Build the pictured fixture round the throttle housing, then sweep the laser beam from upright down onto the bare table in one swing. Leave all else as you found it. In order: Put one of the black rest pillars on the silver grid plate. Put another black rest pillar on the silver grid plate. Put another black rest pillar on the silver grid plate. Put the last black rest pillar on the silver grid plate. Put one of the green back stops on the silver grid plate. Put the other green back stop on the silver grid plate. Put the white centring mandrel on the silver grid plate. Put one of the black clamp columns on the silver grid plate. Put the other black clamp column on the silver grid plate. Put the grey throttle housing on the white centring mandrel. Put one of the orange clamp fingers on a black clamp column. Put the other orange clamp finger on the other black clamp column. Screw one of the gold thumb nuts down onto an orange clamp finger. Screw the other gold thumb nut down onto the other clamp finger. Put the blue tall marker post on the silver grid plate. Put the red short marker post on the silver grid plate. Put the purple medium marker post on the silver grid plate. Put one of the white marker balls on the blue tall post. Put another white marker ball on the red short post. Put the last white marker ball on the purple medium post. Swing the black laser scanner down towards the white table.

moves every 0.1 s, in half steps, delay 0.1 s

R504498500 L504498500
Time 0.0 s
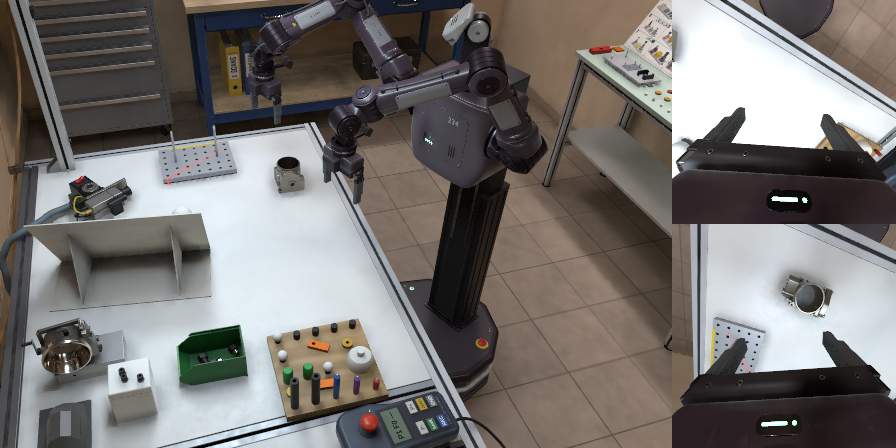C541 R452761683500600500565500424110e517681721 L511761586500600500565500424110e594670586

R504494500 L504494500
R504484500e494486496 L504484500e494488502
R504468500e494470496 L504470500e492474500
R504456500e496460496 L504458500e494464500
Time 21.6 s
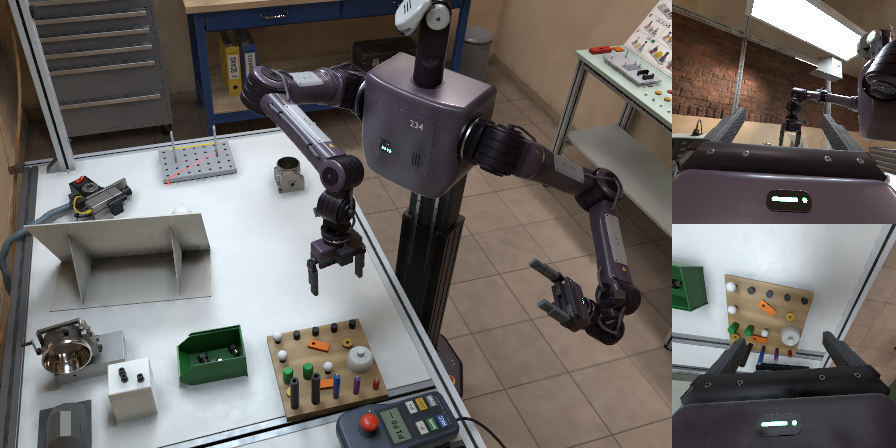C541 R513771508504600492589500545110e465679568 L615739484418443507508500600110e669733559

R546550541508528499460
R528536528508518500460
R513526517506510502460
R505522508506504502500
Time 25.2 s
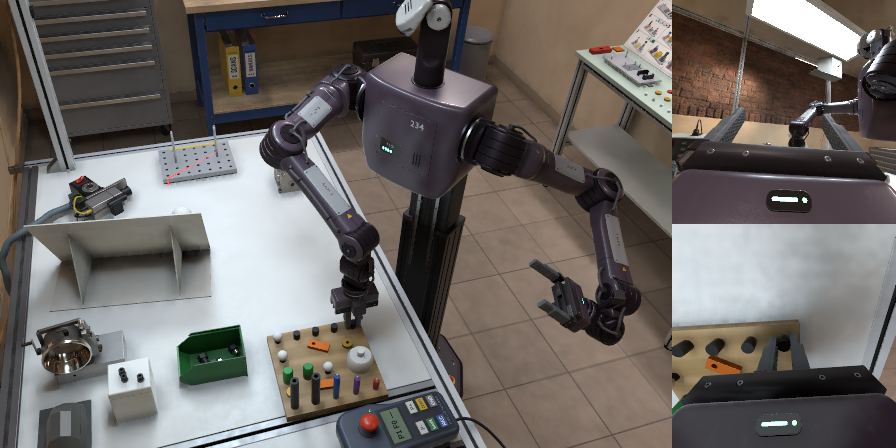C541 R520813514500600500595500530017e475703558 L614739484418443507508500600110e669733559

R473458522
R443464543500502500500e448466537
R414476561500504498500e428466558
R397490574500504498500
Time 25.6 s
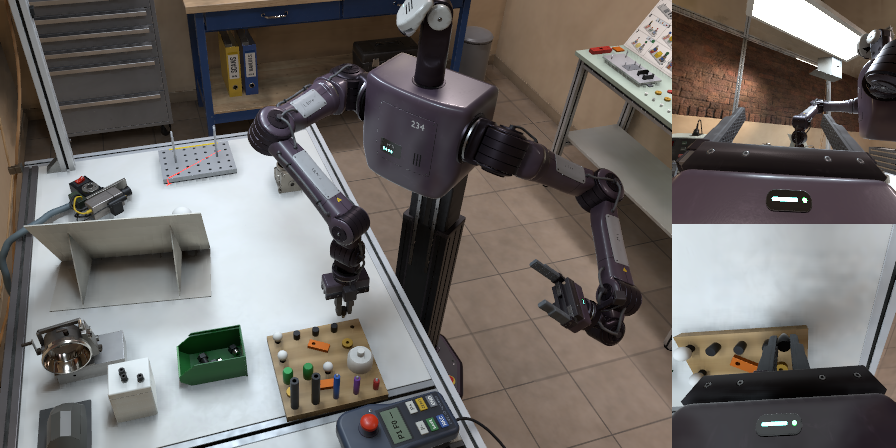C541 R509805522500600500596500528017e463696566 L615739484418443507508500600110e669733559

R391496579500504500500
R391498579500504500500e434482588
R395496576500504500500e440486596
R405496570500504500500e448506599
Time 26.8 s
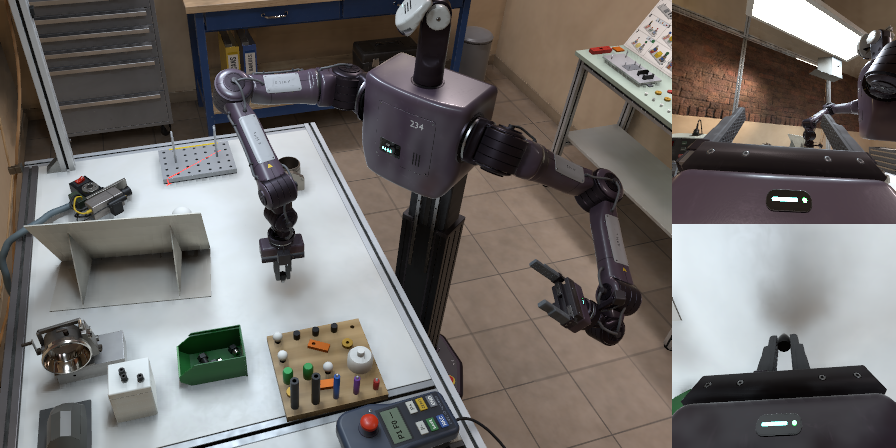C541 R473804547500600500597500523017e441695600 L614739484418443507509500600110e669733559

B496502474
B492504457
B490505445
B489505439
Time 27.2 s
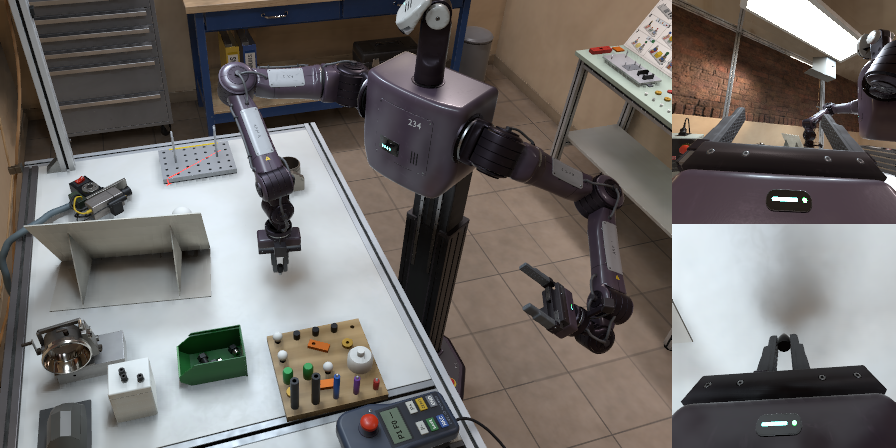C541 R470804559500600500599500512017e445695617 L603739481419443516520500598110e666733549

B489505439
B491505446
B493504458
B496502475
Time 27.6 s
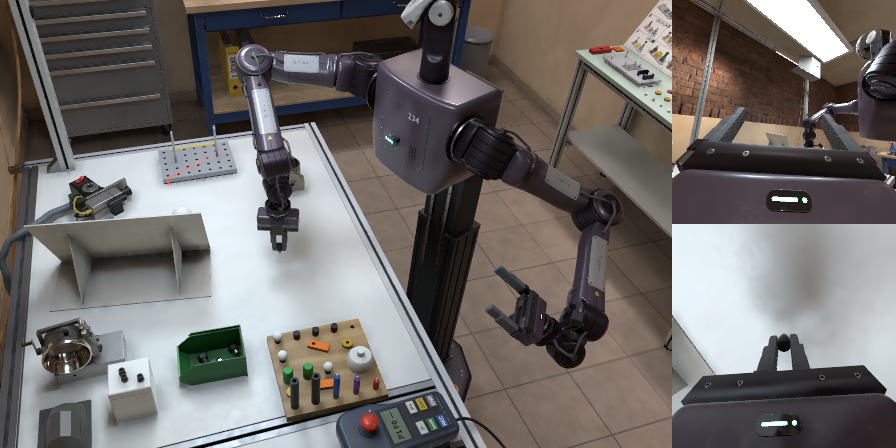C541 R469804578500600500600500495017e453695638 L587739479423443529536500593110e660733535

hold
hold
hold
hold
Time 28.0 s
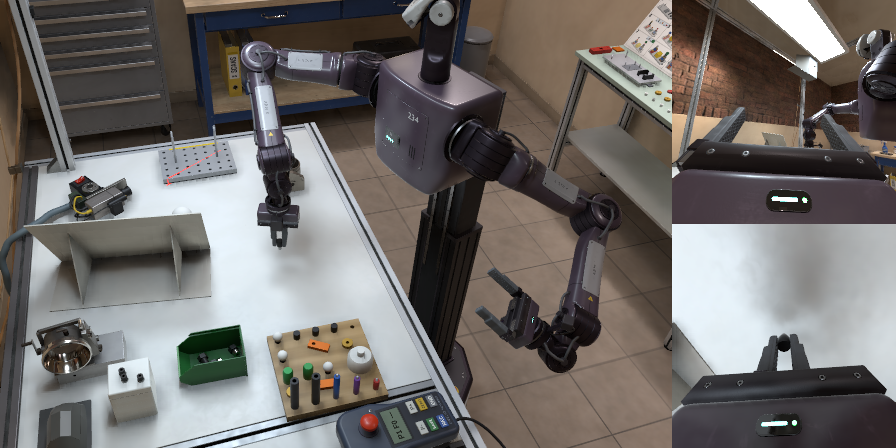C541 R469805579500600500600500494017e454695640 L585739478424443530537500593110e660733534

hold
R485492515
R464486530500502500500
R439480552500504500500e506504566
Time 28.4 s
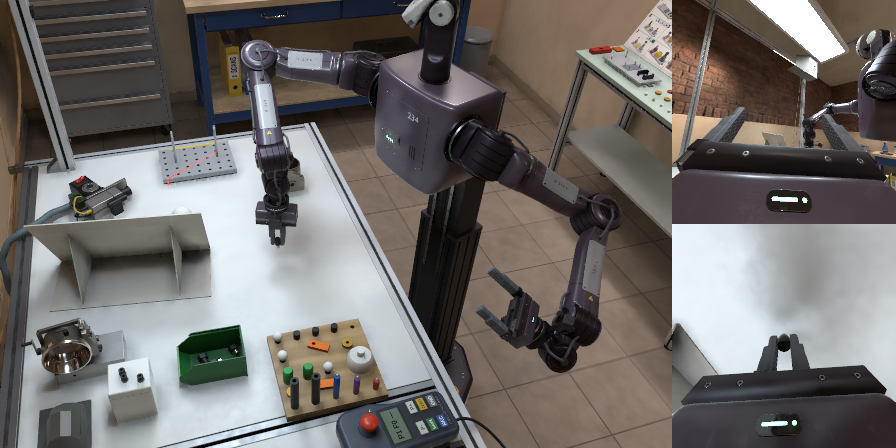C541 R466803581500600500600500494017e454695641 L586739478424443530537500593110e660733534

R419476571500504500500 Le498502498
R409476582500504500500
R406482586500506500500
R410490593500506500500
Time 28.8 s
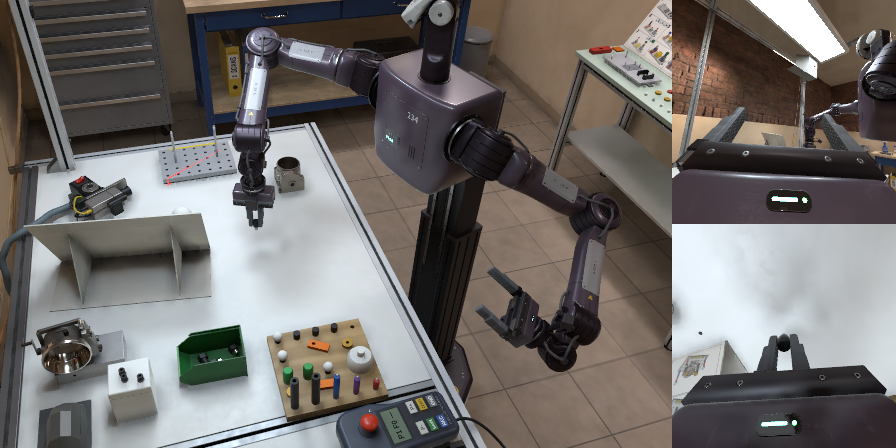C541 R446799599501600500599499490017e457693662 L586739479424443530537500593110e660733534

R414494597500504502500e526520572
R418502601500504502500
R421508605500504500500
R425508608500504500500
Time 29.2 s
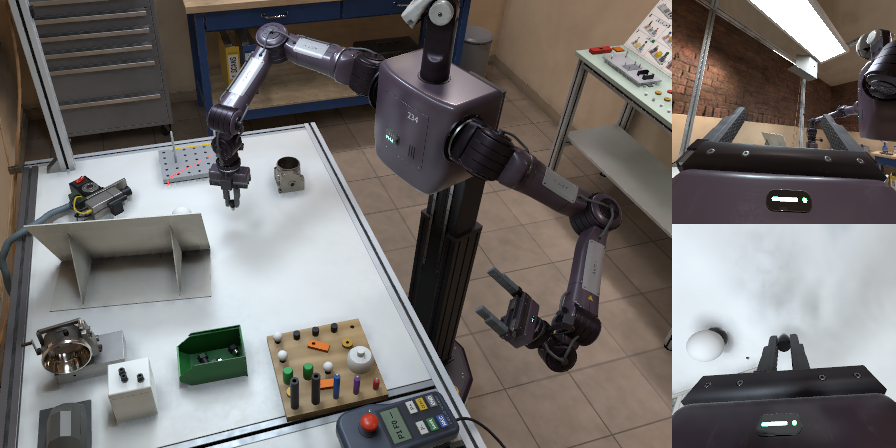C541 R427799620501600499599499486017e463697676 L586739479424443530537500593110e660733534

R431508610502504502500
R439506614502504502500
R445506617500504502500
R452508621500504500500
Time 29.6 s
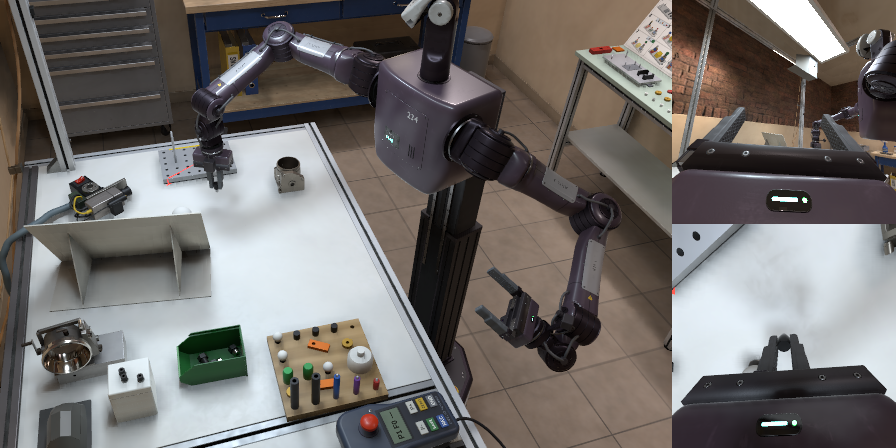C541 R414800642500600500599500484017e466699682 L585739479423443530537500593110e660733534

R458508624500504500500
R462508624502504502500
R468508624502504502500
R475506617500504500500
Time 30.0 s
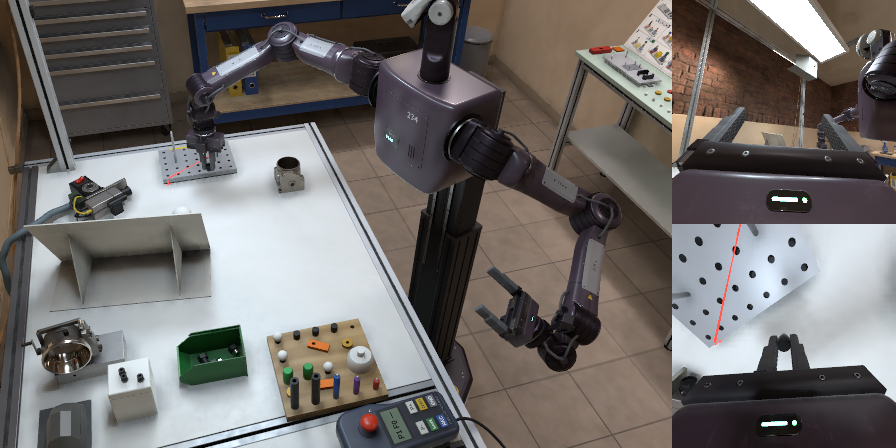C541 R404803669500600500598500481017e469701686 L585739479423443531537500593110e660733534

R480504603500504500500
R485508573e491518487
R491512542
R497516520
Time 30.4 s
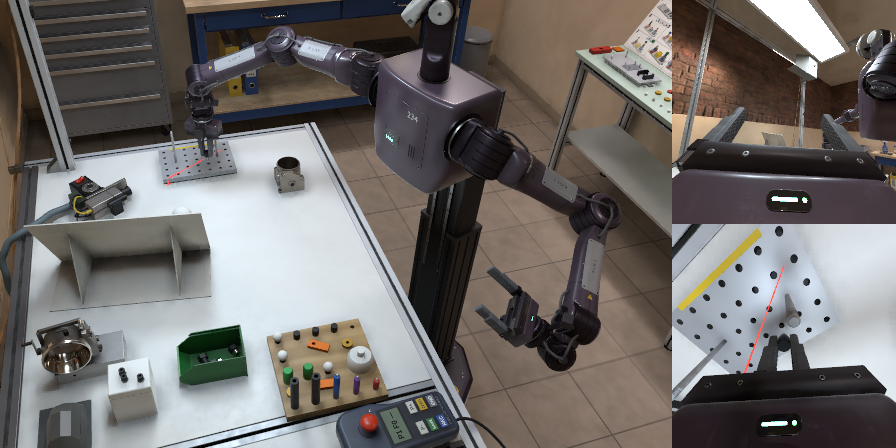C541 R400805689501600499598499479017e467705684 L585739479423443531537500593110e660733534

R500518506
hold
R504502500
hold
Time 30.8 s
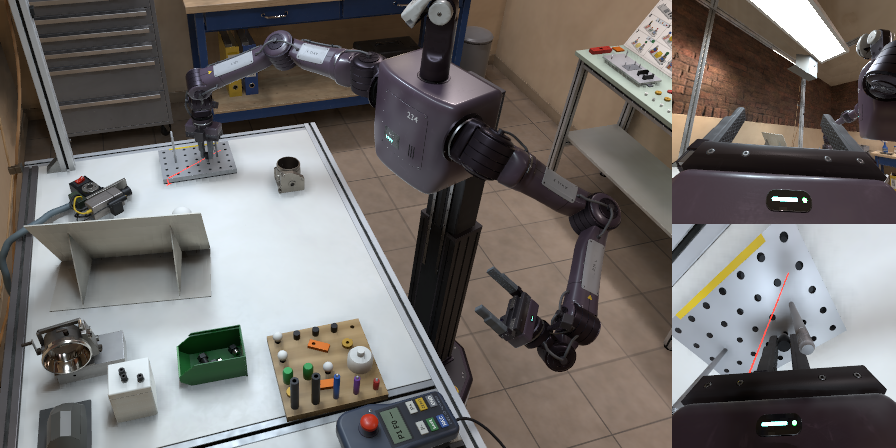C541 R399808690500600500598500479017e467706683 L585739479423443531537500593110e660733534

hold
hold
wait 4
R504496498
hold
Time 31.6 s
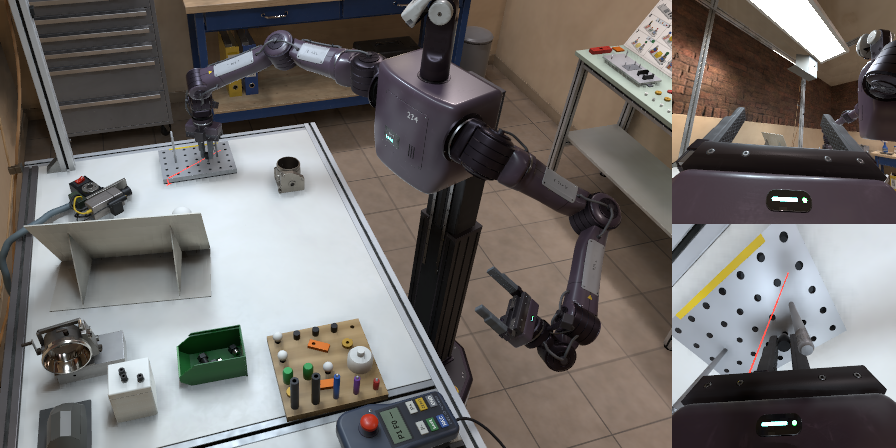C541 R400808690500600500598500479017e467706683 L585739479423443531537500593110e660733534

hold
hold
R504498498
R504500498
R504504498
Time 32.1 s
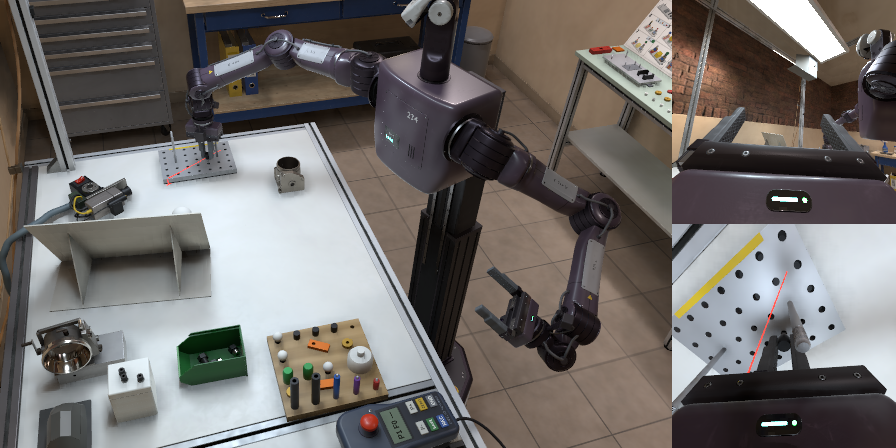C541 R400808690500600500598500479017e467706684 L585739479423443530537500593110e660733534

R504508498
R502508500
R502508500
R502508500
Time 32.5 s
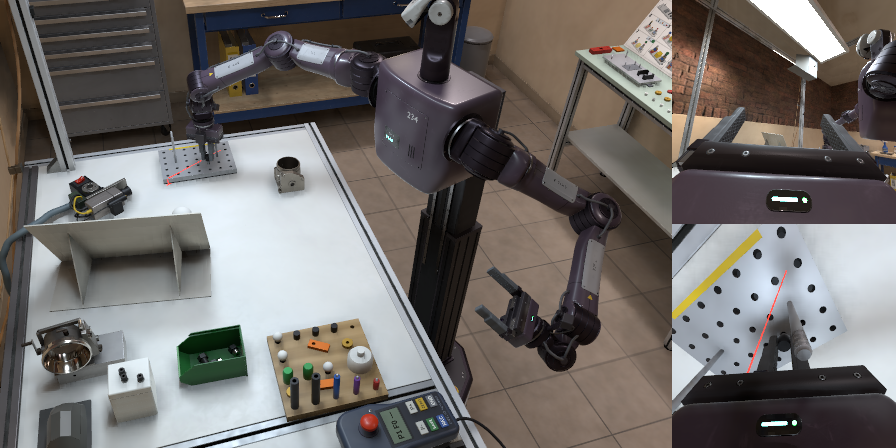C541 R400810689500600500598500479017e467707683 L585739479423443531537500593110e660733534

R502508500
R502510498
R504510498
R504508498
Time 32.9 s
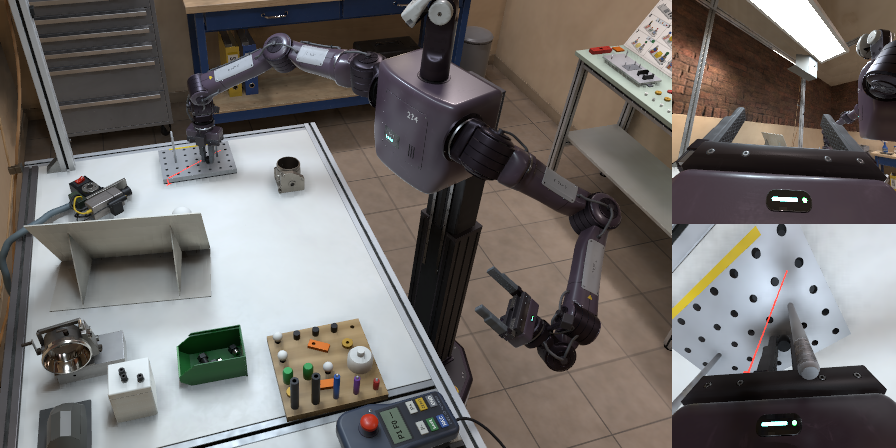C541 R400813690500600500598500479017e466708682 L585739479423443531537500593110e660733534

R502508498
R502506498
R502498500
hold
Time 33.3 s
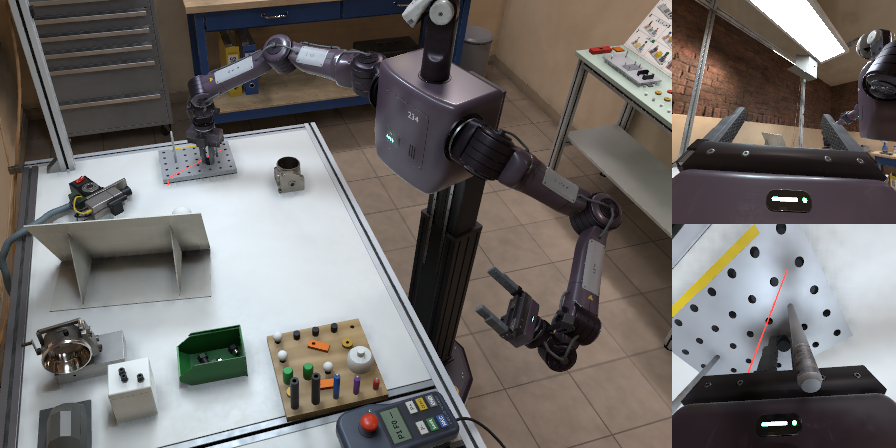C541 R400814690500600500598500479017e466708682 L586739479424443530537500593110e660733534

hold
hold
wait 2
R504498498500502500511
hold
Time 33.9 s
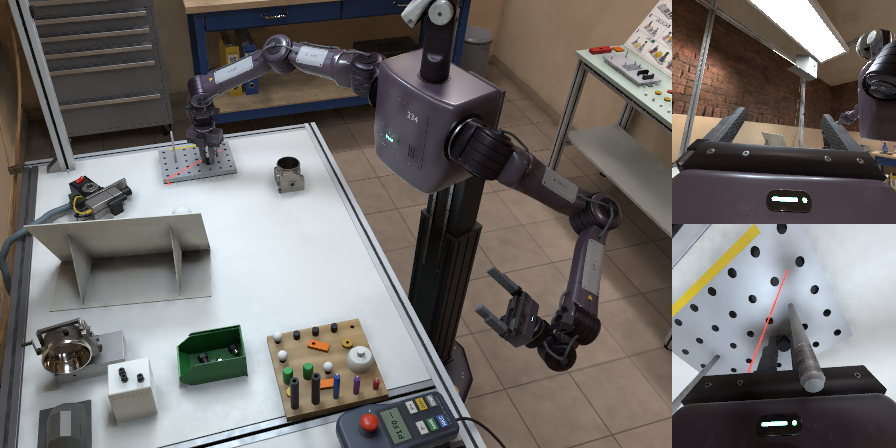C541 R400814690500600500598500479017e466708682 L585739479424443531537500593110e660733534

hold
hold
hold
hold
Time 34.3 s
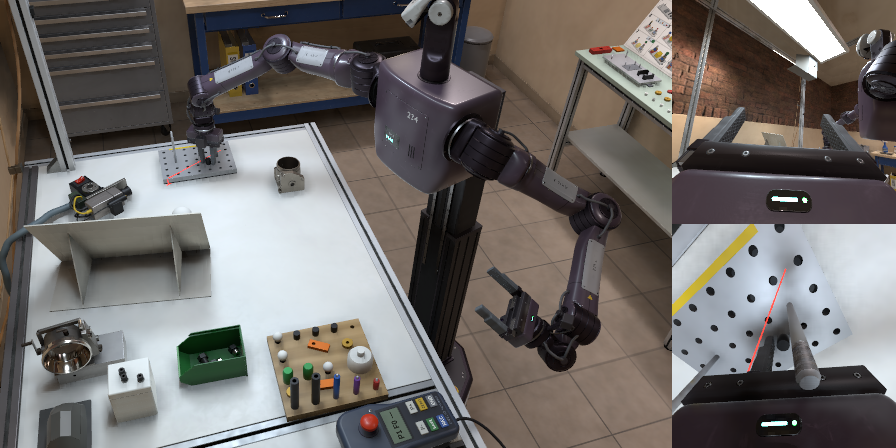C541 R400814689500600500598500478028e466708682 L585739479423443530537500593110e660733534

R502478502
R504458496
R514452463498496502500
R525454427498494502500
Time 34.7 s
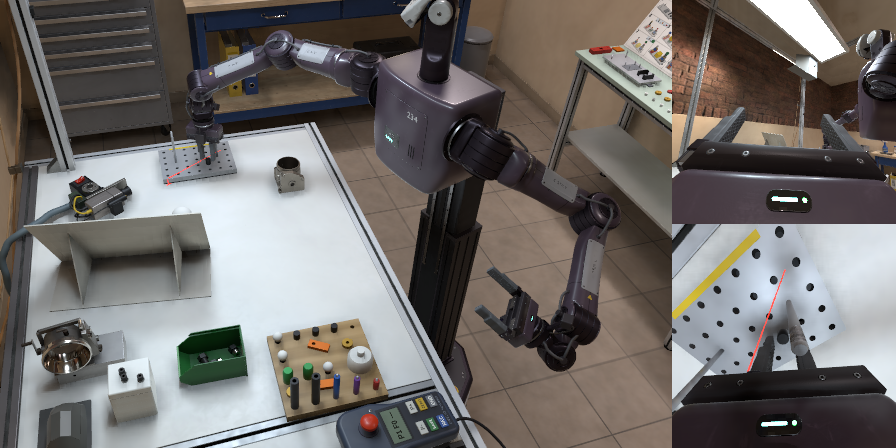C541 R400808688500600500598500478028e467706684 L585739479423443531537500593110e660733534

R532458398496492500500
R538464380496492500500
R540468374496490500500
R540470376494490500500
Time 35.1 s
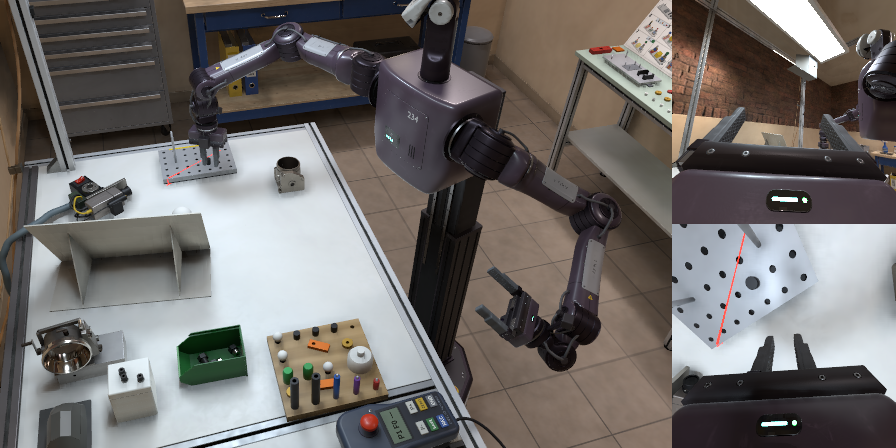C541 R409799661499600497599500486028e472702690 L585739479424443530537500593110e660733534

R542470376494490502500
R544470376494492502500e485488483 Le502500500
R546470379494492500500
R548470379494490500500
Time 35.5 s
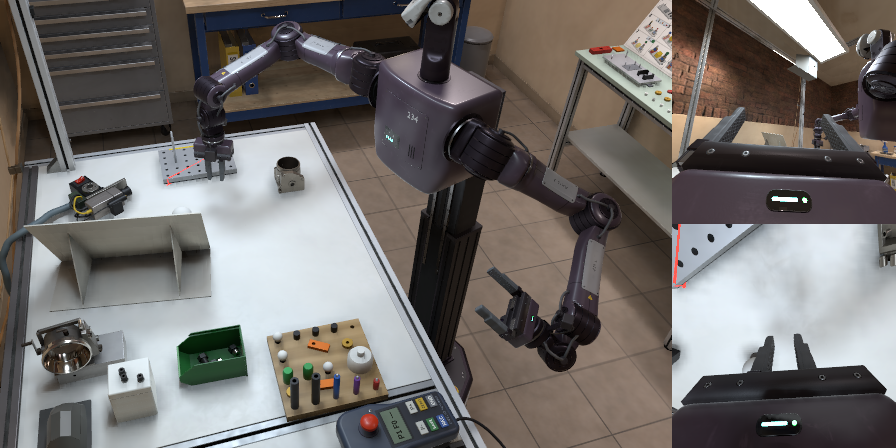C541 R417793638498600493600501491028e471701689 L585739479424443531537500593110e660733534

R554472381494490500500
R555470383494490500500
R559470385494490500500e471488454
R561470386494492500504e469482448
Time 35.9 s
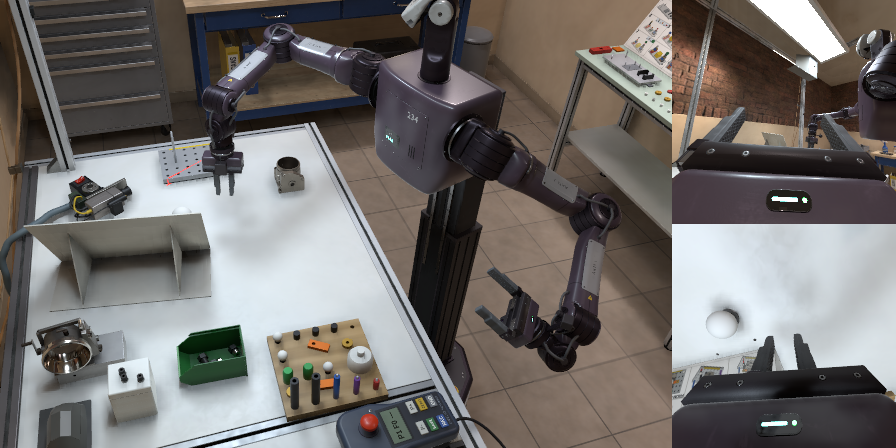C541 R428787611499599489600501499028e466700682 L585739479424443530537500593110e660733534

R563470386494492500500
R565474388494490500500
R571486390496490500500
R573496392496490498500
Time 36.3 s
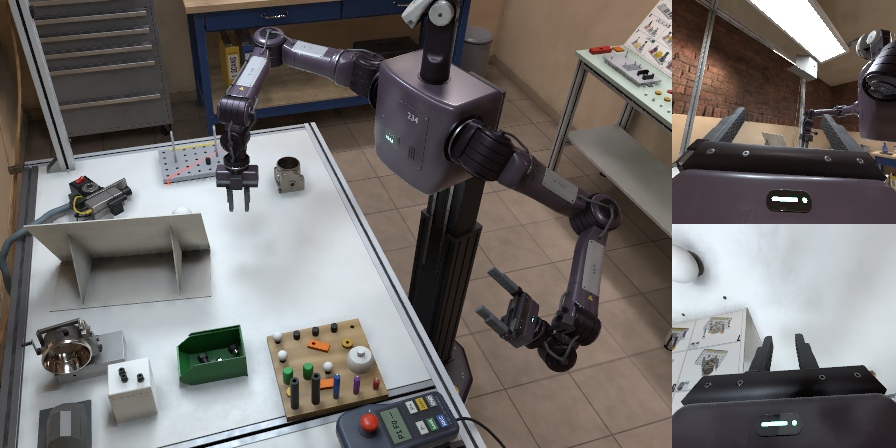C541 R442781586500599485600501506032e459697668 L586739479424443530537500593110e660733534

R575508392496490498500e476502408
R579518397496492500500e482504405
R580524401494492500500e490510403
R582526401494490500500
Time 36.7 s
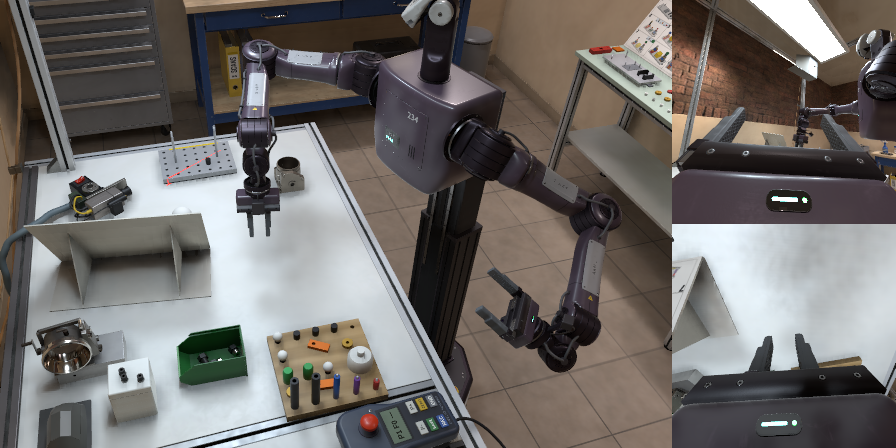C541 R462785560502599483599501513032e453698643 L586739478424443530537500593110e660733534

R584526403494490500500
R586528405494490498500
R588526409494490498500e520520397
R592526410494490500500 Le498504498
